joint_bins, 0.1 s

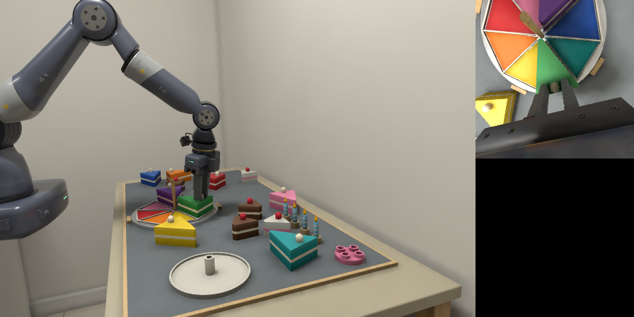R joints -2 55 74 6 58 34, 555 40 81, -12 9 -99, 58 82 0, 25. Torso joints 548. Base. Camera 540 -864 348, 13 97 -19, 99 -15 -5

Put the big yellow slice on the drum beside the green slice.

128 125 128 128 131 129 57 128 128 128 128
